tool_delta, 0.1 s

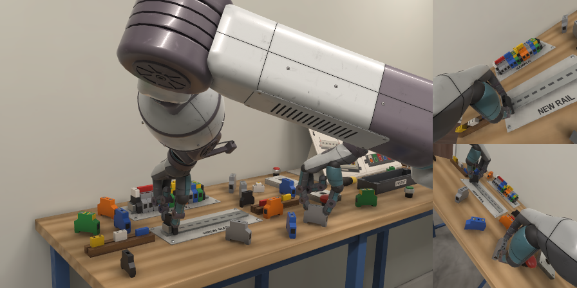R 264 400 1182, -3 100 2, -86 -4 51, 18, tips 22 32 153, 23 85 154, 9 56 79. L -102 405 1094, -3 100 2, 62 3 -78, 14, tips 20 -34 153, 23 -80 155, 9 -56 79. Camera 451, 0 20 98, 100 -2 0

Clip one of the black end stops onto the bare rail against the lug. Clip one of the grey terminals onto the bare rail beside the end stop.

R500500500500500500485t502517496i502484496m500500500 L499499499500500500487t500501500i501500500m500500501
